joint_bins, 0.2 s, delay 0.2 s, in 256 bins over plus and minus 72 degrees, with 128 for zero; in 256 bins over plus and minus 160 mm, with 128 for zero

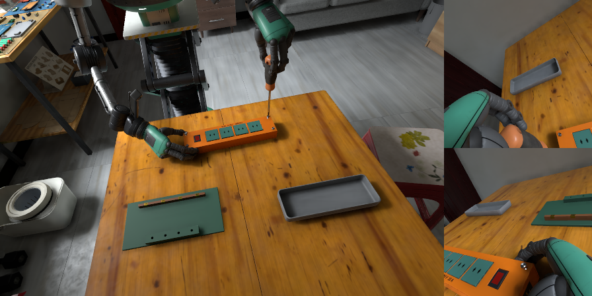R joints 15 13 -27 87 69 -41 4, 468 48 704, -20 81 -55, 97 24 0, 68, tips 15 6 124, 23 90 125, 6 88 125, -10 43 56, -22 42 51. L joints 123 87 -123 138 46 -76 78, 430 306 903, 1 5 -100, -94 -34 -2, 24, tips 14 -27 124, 23 -65 125, 6 -67 126, -10 -43 56, -21 -38 54. Torso joints 217. Base. Camera 961 143 1237, -64 0 -77, 13 99 -10

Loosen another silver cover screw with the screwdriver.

128 128 128 128 128 128 128 142 128 128 128 128 128 128 128 128 128 128 128 128 128 128 128 119 131 138 118 162 142 73 25 128 128 128 128 128 128 128 128 128 128 128 128 128 128 128 128 128 128 128
